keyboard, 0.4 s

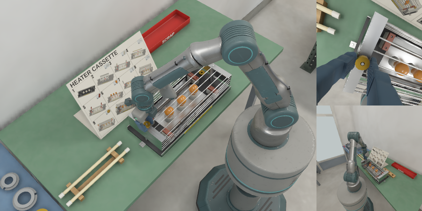R -59 1219 783, 7 99 9, 58 -12 81, 28. Base. Camera 1347, -1 82 58, 100 2 0

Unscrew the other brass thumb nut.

> a4 w1 q18 x9
